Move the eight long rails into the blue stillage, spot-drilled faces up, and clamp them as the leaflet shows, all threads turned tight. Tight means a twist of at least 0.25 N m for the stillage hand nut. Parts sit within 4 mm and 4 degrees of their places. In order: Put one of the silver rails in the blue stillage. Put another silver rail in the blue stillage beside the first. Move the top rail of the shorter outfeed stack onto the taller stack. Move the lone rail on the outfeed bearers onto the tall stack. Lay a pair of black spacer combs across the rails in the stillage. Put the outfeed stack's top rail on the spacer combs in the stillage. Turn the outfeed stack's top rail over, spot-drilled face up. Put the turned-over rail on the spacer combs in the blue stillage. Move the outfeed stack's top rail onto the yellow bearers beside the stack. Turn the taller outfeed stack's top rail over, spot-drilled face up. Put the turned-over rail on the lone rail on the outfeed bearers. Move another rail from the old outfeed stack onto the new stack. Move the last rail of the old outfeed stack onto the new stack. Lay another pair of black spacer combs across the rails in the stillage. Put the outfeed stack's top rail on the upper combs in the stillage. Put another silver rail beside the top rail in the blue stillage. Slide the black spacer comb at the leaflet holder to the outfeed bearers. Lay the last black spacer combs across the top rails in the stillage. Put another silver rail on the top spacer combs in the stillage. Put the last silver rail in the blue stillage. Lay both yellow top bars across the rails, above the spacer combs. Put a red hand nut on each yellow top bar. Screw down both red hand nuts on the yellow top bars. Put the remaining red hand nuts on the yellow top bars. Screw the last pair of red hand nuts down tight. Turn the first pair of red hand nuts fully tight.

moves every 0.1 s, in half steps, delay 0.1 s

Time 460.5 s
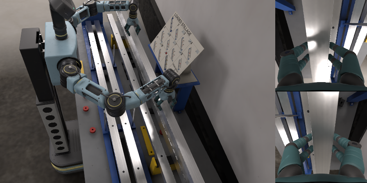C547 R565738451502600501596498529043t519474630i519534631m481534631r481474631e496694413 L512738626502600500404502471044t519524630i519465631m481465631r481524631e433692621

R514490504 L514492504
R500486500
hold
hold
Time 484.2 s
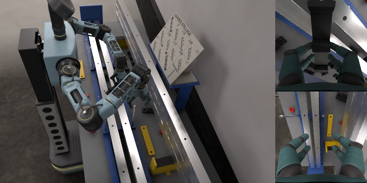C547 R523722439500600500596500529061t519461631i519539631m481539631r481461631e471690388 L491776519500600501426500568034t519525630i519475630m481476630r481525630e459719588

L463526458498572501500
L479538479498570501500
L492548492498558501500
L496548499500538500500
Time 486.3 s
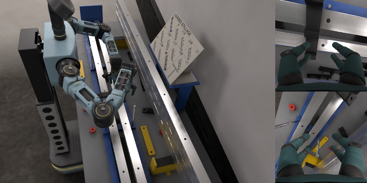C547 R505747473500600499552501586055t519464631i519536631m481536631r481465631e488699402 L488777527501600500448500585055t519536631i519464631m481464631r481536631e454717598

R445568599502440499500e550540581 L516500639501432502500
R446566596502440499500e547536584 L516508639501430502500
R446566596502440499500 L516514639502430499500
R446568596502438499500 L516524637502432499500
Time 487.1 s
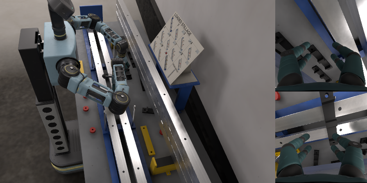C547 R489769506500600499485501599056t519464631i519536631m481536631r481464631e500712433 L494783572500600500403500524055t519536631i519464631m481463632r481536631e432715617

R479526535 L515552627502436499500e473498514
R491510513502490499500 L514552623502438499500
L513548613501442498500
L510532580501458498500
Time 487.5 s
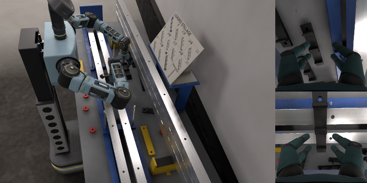C547 R485774512500600500471500596056t519464631i519536631m481536631r481464631e500714438 L497792593499600500401499487055t519536631i519464631m481463632r481536631e428715619

L505518546501476498500
hold
L499502504
hold
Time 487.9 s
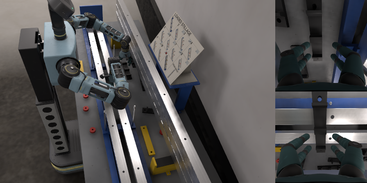C547 R485774513500600500471500596056t519464631i519536631m481536631r481464631e500714438 L498796602500600500404500473055t519536631i519464631m481463632r481536631e427715619

L499498498500500500500
hold
hold
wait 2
R498500494 L498498494
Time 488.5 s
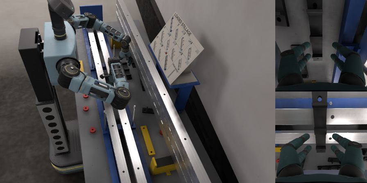C547 R485774513500600500471500596056t519464631i519536631m481536631r481464631e500714438 L498796602500600500404500473055t519536631i519464631m481463632r481536631e428715619

hold
hold
hold
L499498498
hold
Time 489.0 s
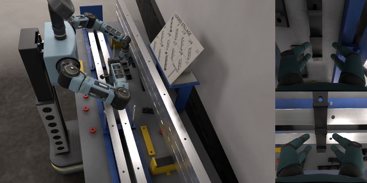C547 R485774512500600500471500596056t519464631i519536631m481536631r481464631e500714437 L498796601500600500404500473055t519536631i519464631m481463632r481536631e428715619

hold
Le508490500
Le518470503
L499498498e524454506
Le530446504
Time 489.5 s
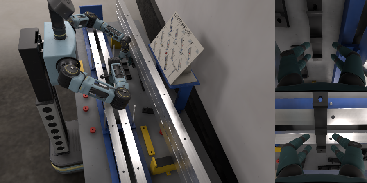C547 R485774512500600500471500596056t519464631i519536631m481536631r481464631e500714437 L498796601500600500404500473055t519536631i519464631m481463632r481536631e429712620

Le532442501
Le537436498
L498498499e538438494
Le538438489
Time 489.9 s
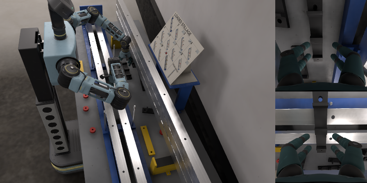C547 R485774512500600500471500596056t519464631i519536631m481536631r481464631e500714437 L498796601500600500404500473055t519536631i519464631m481463632r481536631e435702620

Le539442485
Le542442480
L498496501e536454481
hold
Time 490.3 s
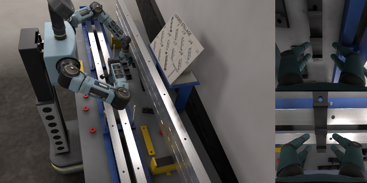C547 R485774512500600500471500596056t519464631i519536631m481536631r481464631e500714437 L498796601500600500404500473055t519536631i519464631m481463632r481536631e441692617

hold
hold
hold
R500524500 L509522502500498500500e506528492
R502548499500498500500 L518546505500496500500e513556488
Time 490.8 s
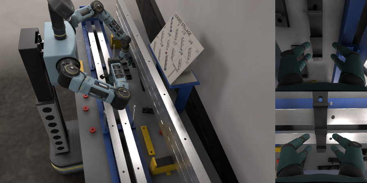C547 R485774512500600500471500596056t519464631i519536631m481536631r481464631e500714437 L498796601500600500404500473055t519536631i519464631m481463632r481536631e442691616

R502562499 L520560505e516568483
R501558498 L516558506e508568485
R499548498 L507550502502498499500e504558486
R497538497 L501542502
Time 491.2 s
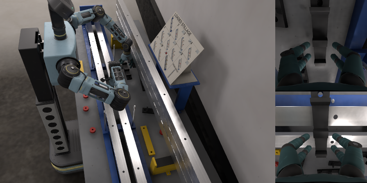C547 R486784512500600500470500595056t519464631i519536631m481536631r481464631e498718438 L502805602499600500404499471055t519536631i519464631m481463632r481536631e444702614

R497524497 L498526499
hold
R499504498
L498504499
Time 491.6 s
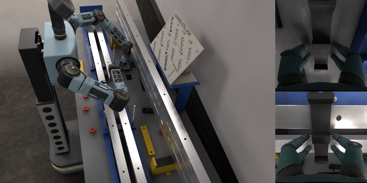C547 R485787512500600500470500595056t519464631i519536631m481536631r481464631e498719438 L502809602500600500404500470055t519536631i519464631m481464631r481535631e444705613

Lr500501500
Lm500501499
Rt500505500i500495500m500495500r500505500 Lt500495500i500505500m500505500r500495500
hold
Rt500505500i500495500 Lt500495500m500505500
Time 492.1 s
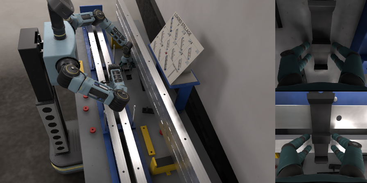C547 R485787512500600500470500595049t519467631i519533631m481534631r481466631e498719438 L502809602500600500404500471052t519533631i519465631m481466631r481535631e444705613

Rt500505500i500495500m500495500r500505500 Lt500495500i500505500m500505500r500495500
Rt500505500i500495500m500495500 Lt500495500i500505500m500505500r500495500
Rt500505500i500495500m500495500r500505500 Lt500495500i500505500m500505500r500495500
Rt500505500i500495500m500495500r500505500 Lt500495500i500505500m500505500r500495500
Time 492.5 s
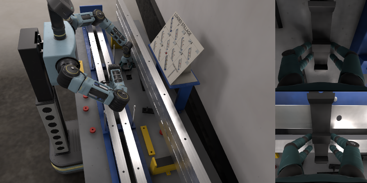C547 R485787512500600500470500595038t519473631i519528631m481531631r481468631e498719438 L502809602500600500404500471044t519528631i519469631m481470631r481533631e444705613

Rt500505500i500500501m500495500 Lt500495500i500505500m500505500r500495500
Rt500499500m500495500r500505500 Lt499500500i500505500m500505500r500495500
Rt500501500i500498500m500499500r500501500 Lt500501500i500505500m500506500r500494500
Rt500510497i500482495m500486497r500514497 Li500505500m500501500r500494500
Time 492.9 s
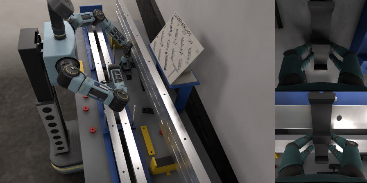C547 R485787512500600500470500595038t519474631i519528632m481528631r481471631e498719438 L502809602500600500404500471039t518527631i519472631m481472631r481530632e444705613

Rt500521493i500468487m500472490r500528491 Li500505500
Rt500527489i500461481m500464484r500535485 Li500501500r500494500
Rt500526489i500462481
Rr500532486 Lr500494500
Rt500525490
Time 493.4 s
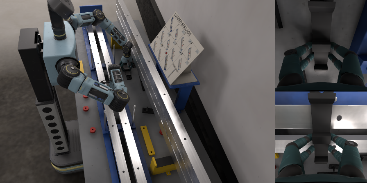C547 R486788512500600500470500595033t519476630i519526631m481525630r481475630e498719438 L502808602500600500404500470040t519528631i519472631m481472632r481527632e444705613

Lr500493499
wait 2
Lt500495499i500509498m500509498r500491498
Lt500485495i500524492m500524492r500476491
Lt500476491i500536484m500536484r500463483
Lt500475490i500537482m500538481r500461480
Lm500537482r500462481
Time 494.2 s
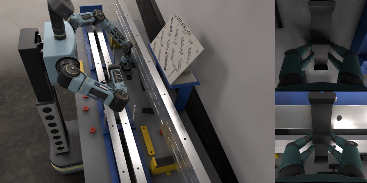C547 R486788512500600500470500595033t519476630i519526631m481525630r481475630e498719438 L502809602500600500404500470034t519524630i519475631m481475631r481524631e444705613

R500488500 L491490498t500477491
R500464500 L482468495
R498432499 L477434492500504500500i500537482
R495406497 L476404490500512500500
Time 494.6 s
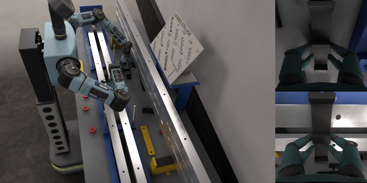C547 R486783512500600500470500595033t519476630i519526631m481525630r481475630e499717437 L500805602500600501404500471034t519524630i519475631m481475631r481524631e441702616

R497390490 L481382493500524500500
R502382479e516446483 L490368494498532501500e462438527
R511384457 L495360497498540501500
R519396434 L499356496499542502500
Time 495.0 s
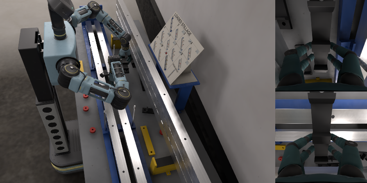C547 R486765510500600501470499595033t519476630i519526631m481525630r481475630e501710434 L498785601501600500401501486034t519524630i519475631m481475631r481524631e434692621

R524412410 L495356489501548502500
R530432394 L489358476501552502500e473448508
R533448381498502501500 L479370456501560502500
R534460376 L468390432501568502500
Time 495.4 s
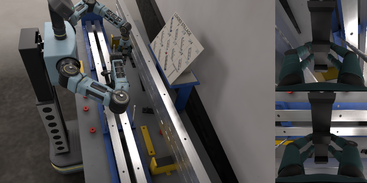C547 R491752494500600501470499595033t519476630i519526631m481525630r481475630e497702418 L497762598501600500401501515034t519524630i519475631m481475631r481524631e428683624

R535466374 L455416415501572502500
R537468373 L443438410501576502500
R537470373 L433454423499576502500
R537472373 L421462449499576502500
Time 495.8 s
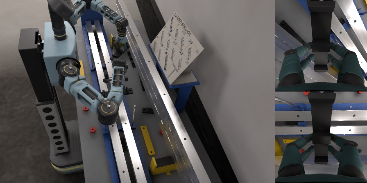C547 R497747474500600501471499596033t519476630i519526631m481525630r481475630e484697398 L489750585501600501416500554034t519524630i519475631m481475631r481524631e424680624

R536472376 L408466484499576502500
R534472378 L397466519501576502500
R526476399 L390468546501574502500
R517484435 L388468561501572502500
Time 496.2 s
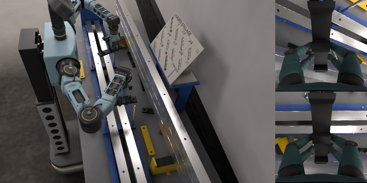C547 R503743454500600501471499596033t519476630i519526631m481525630r481475630e468692386 L473745585501600500446500584034t519524630i519475631m481475631r481524631e409683628

R507492467 L406474556499558502500
L439484540499538502500
L471492521501520504500
L490496507
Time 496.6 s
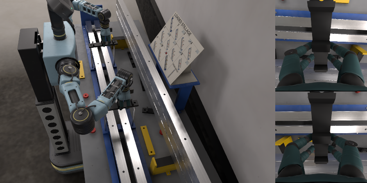C547 R504742450500600500471500596033t519476630i519526631m481525630r481475630e465691384 L461742593501600499470501595034t519524630i519475631m481475631r481524631e393689628

hold
hold
hold
R498496499
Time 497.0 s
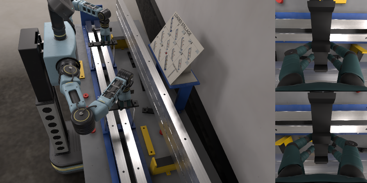C547 R504742450500600500471500596033t519476630i519526631m481525630r481475630e465691384 L461741593500600500471500596034t519524630i519475631m481475631r481524631e393689628

hold
Ri500461480
hold
hold
R496498501 L496498501
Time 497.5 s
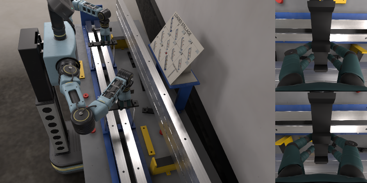C547 R504742450500600500471500596033t519476630i519525631m481525630r481475630e465691384 L461741593500600500471500596034t519524630i519475631m481475631r481524631e393689628

L494500502
hold
hold
hold
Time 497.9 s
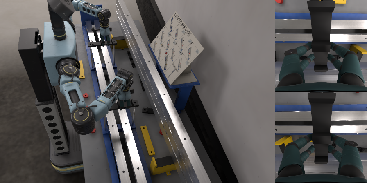C547 R504742450500600500471500596033t519476630i519525631m481525630r481475630e465691384 L461742593500600500471500596034t519524630i519475631m481475631r481524631e392690628

R498506499 L498508499
R498514499500498500500 L498516499
R498518499 L498520499
R498518499 L498518499
R498514499 L498514499
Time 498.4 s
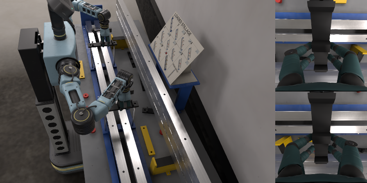C547 R504744450500600500470500595033t519476630i519525631m481525630r481475630e465692384 L461744593500600500471500596034t519524630i519475631m481475631r481524631e392690628

R498512499 L498512499
R498510499 L498508499
R498510499
hold
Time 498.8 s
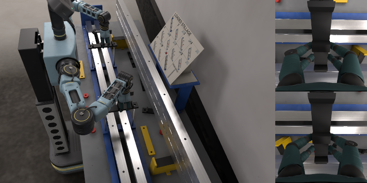C547 R504746450500600500470500595033t519476630i519525631m481525630r481475630e465692384 L461746593500600500471500596034t519524630i519475631m481475631r481524631e392690628

hold
hold
hold
R498504499 L498506499t500477492m500538481r500463482
R498510499 L498516499
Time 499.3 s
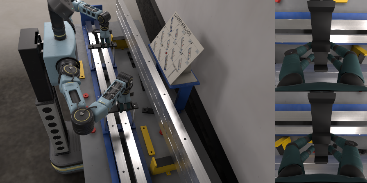C547 R504747450500600500470500595033t519476630i519525631m481525630r481475630e465692384 L461747593500600500471500596034t519524630i519475631m481475631r481524631e392690628

R498514499 L498524499
R498516501 L498524501
R498516501 L498518499
R498516501
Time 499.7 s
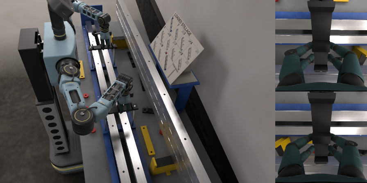C547 R504750450500600500470500595033t519476630i519525631m481525630r481475630e465692384 L461751593500600500471500596034t519524630i519475631m481475631r481524631e393691628

R498510499
hold
hold
hold
R498524499 L498524499
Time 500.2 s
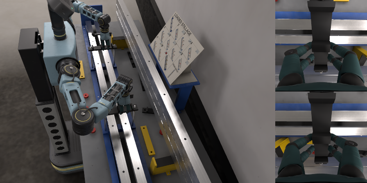C547 R504751450500600500470500595033t519476630i519525631m481525630r481475630e465693384 L460751593500600500471500596034t519524630i519475631m481475631r481524631e393691628

R498552499 L498550501
R498572499 L498572501
R498578499 L498578501
R498578501 L498580499
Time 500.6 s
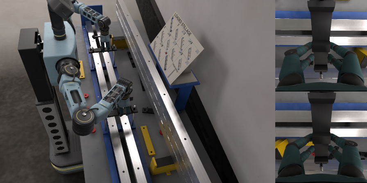C547 R504760450500600500470500595033t519476630i519525631m481525630r481475630e466694385 L461759593500600500471500596034t519524630i519475631m481475631r481524631e394692628

R498580501 L496580499
R498580499 L496580499
R498580499 L498580499
R498578499e518516512 L498580499
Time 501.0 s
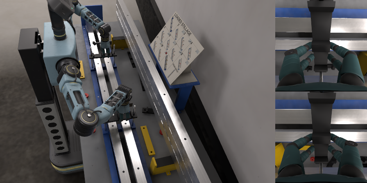C547 R504773450499600500470500595033t519476630i519525631m481525630r481475630e468698386 L461773593500600500471500596034t519524630i519475631m481475631r481524631e398693628

R498576499 L498576499
R498562499 L498564501e525516499
R498546499 L498546501
R498524499 L498526499
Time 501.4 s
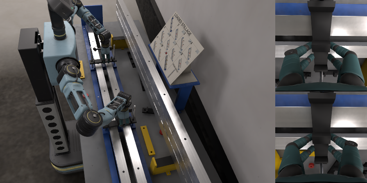C547 R504786450500600500470500595033t519476630i519525631m481525630r481475630e471701388 L461785593499600500471500596034t519524630i519475631m481475631r481524631e403695628

hold
Rt500524491i500461479r500531487
hold
hold
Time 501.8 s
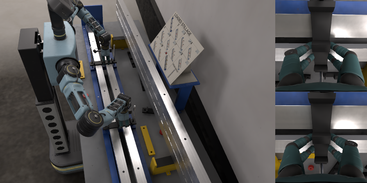C547 R504787450500600500470500595033t519476630i519525631m481525630r481475630e471701388 L461787593500600500471500596034t519524630i519475631m481475631r481524631e403695628

R498504499t500513496i500479492m500482494r500517495 Lt500488497i500520493m500521493r500480493
Rt500501500i500501500m500501500r500501500 Lt500501500i500501500m500499500r500500501
Rt500498500i500502500m500502500r500498500 Lt500502500i500498500m500498500r500502500
Rt500496500i500503500m500504500r500496500 Lt500504500i500496500m500496500r500504500
Rt500489500i500509500m500510500r500489500 L498502501t500510500i500490500m500490500r500511500
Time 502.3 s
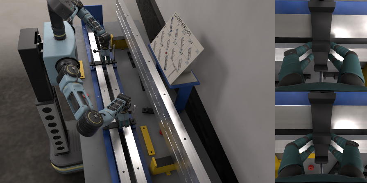C547 R504788450500600500470500595039t519473630i519529631m481527630r481474630e471701388 L460787593500600500471500596040t519528630i519472631m481473631r481527631e403695628

Rt500484501i500517500m500518501r500481501 Lt500516501i500484500m500482500r500518500
Ri500512500m500520501r500479501 Lt500512500i500488500m500481499r500519499
Rt500494500m500518500r500481500 Lt500506500m500484499r500516499
Rm500513500r500486500 Lm500489499
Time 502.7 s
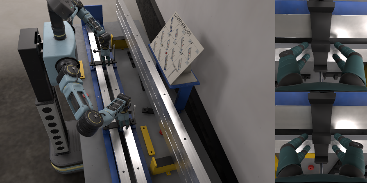C547 R504788450500600500470500595067t519458631i519542631m481544631r481456631e471701388 L460788593500600500471500596067t519542631i519459631m481455630r481545630e403695628

Lm500494500r500499500
R498482499 L499478498m500502501r500495501
R498444499m500501500r500499500 L499442498m500507501r500494501
R498408501m500495500r500505500 L498408499m500507501
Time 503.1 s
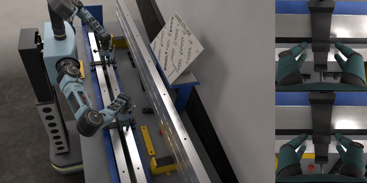C547 R504785450500600500470500595067t519458631i519542631m481551631r481448631e470700388 L461784593500600500471500596068t519542631i519458631m481453631r481544631e402695628

R496388501m500492500r500509500 L498390499
R496382501m500492500 L496384499m500503500
R498382499r500506500 L498382501
R499382498 L500382500
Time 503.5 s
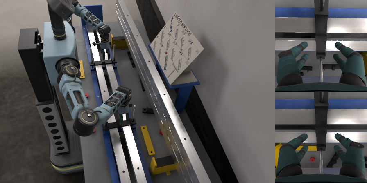C547 R504766450500600500470500595067t519458631i519542631m481543631r481456631e466695385 L460766593500600500471500596068t519542631i519458631m481457631r481543631e395693628

R499382498 L500382500
R504384501500504500500 L504384501501496502500
R516386499500512500500 L513388509500488500500
R538396502500528500500 L531398520500472500500
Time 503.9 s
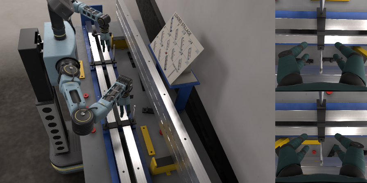C547 R505747450501600500472500596067t519458631i519542631m481543631r481458631e465692384 L461747594500600501469500595068t519542631i519458631m481458631r481543631e393690628

R565410502501548502500 L555412534498452501500
R587424505501564502500e562498535 L573424546499436502500
R599432505501572502500e568496541 L586432553501428502500
R601438505500574500500e567494546 L586438555500426500500
